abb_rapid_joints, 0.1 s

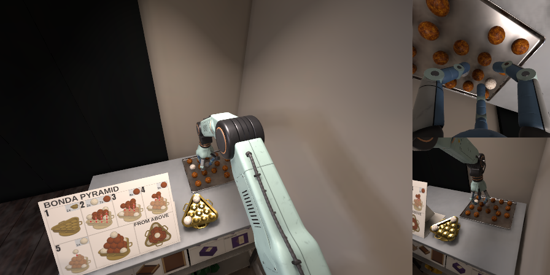R joints 10 48 69 1 53 -88, 618 -113 86, 5 -1 -100, 22 98 0, 47, tips 0 -31 147, 27 16 147, -28 15 147. Torso joints 291. Base. Camera 49 170 739, 72 -37 -59, -46 -89 0
MoveAbsJ [10.1,48.4,69.2,1.3,52.8,-88.0], vmax, fine, tool0;
g_MoveTo 47.2;
Set_thumb [0.0,-31.5,146.5];
Set_index [27.5,15.8,146.6];
Set_middle [-27.5,15.4,146.8];
Set_torso [291.3];
Set_base [0.0,0.0,0.0];

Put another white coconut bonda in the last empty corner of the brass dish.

MoveAbsJ [12.0,56.0,55.9,1.4,57.9,-90.0], vmax, fine, tool0;
g_MoveTo 47.4;
Set_index [27.5,15.9,146.5];
Set_middle [-27.7,15.4,146.8];
Set_base [-0.2,0.1,0.0];
